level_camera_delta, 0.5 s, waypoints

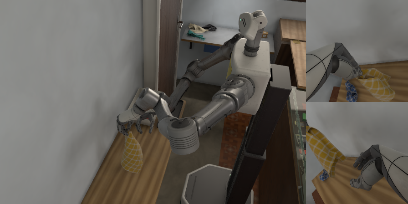R -32 1206 1114, 2 47 -88, -100 0 -2, 36, tips 14 24 134, 25 76 135, 7 77 135, -12 77 132. L -122 1002 931, -1 100 0, 98 1 22, 0, tips 17 -44 135, 18 -57 136, 6 -54 135, -11 -51 131. Base. Camera 1371, 1 66 75, 100 -1 0

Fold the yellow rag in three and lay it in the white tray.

R500500500500500500499t500500500m500500500 L503496506500502499500t503475489i503519493m500506497r500500500 B500500500
